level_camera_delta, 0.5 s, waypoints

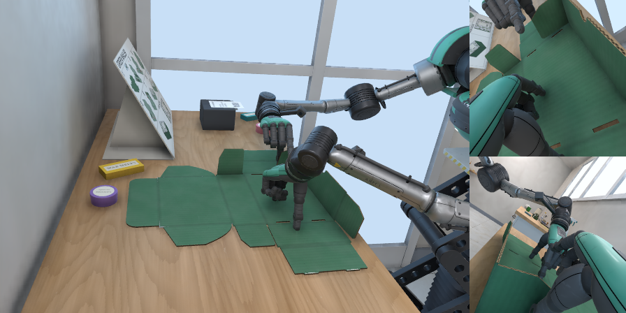R 157 387 880, 10 75 -66, 8 -67 -74, 73, tips 15 -13 122, 15 105 124, 6 44 75, -10 40 66, -21 39 60. L 147 441 725, -2 100 1, 30 1 -95, 73, tips 15 14 122, 15 -103 124, 6 -44 74, -10 -40 66, -21 -39 60. Base. Camera 454, 3 41 91, 100 -8 0

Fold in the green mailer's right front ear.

R538505464494492498498t499502500i500500500m500500500r500500500l500500500 L501522498500501498484t497493501i502512503m500500500r500500500l500500500 B500500500
